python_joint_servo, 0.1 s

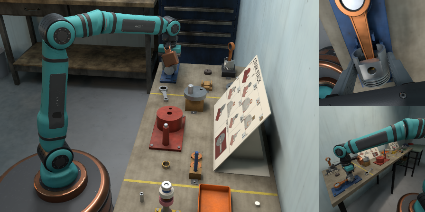R joints -27 6 98 -1 75 132, 649 294 48, 1 -1 -100, 97 -26 1, 52. Camera 423 -1263 853, 9 83 -55, 99 -11 -1
arm.servo_j([-0.467, 0.111, 1.709, -0.012, 1.315, 2.302])
arm.gripper.move(0.052)

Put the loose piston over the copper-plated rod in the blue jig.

arm.servo_j([-0.467, 0.111, 1.708, -0.010, 1.313, 2.301])
arm.gripper.move(0.042)
